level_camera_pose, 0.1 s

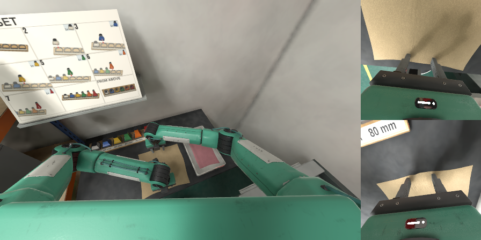R -143 718 358, 0 100 0, 96 0 28, 57. L -80 718 146, 0 100 1, 96 0 28, 57. Base. Camera 731, 0 76 65, 100 0 0
R464679339500600500596500528057 L480679287500600501596500528057 B500500500

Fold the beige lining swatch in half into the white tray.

R464680339500600499596500528047 L480680286500600501596500528047
